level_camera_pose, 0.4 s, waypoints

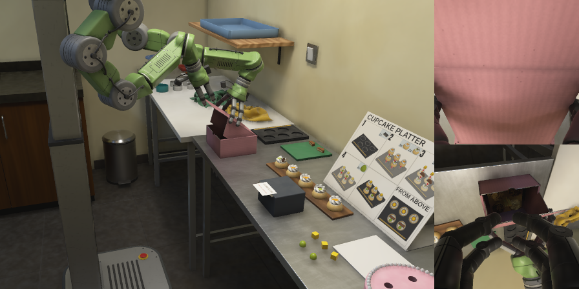R -32 469 1524, 31 89 34, -32 -24 91, 13, tips 18 -14 147, 18 15 147, -18 15 147, -18 -14 147. L 44 579 1614, -43 89 -15, -33 0 94, 126, tips 18 89 136, 18 -91 135, -18 -90 136, -18 89 136. Base. Camera 724, 1 40 92, 100 -2 0
R492617631531589534468476591013t500500500i500500500m500500500r500500500 L511645654457589485467500594126t500500500i500500500m500500500r500500500 B500500500

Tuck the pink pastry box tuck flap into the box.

R493621635531589534468476591014 Lt500479509i500533513m500532512r500467511
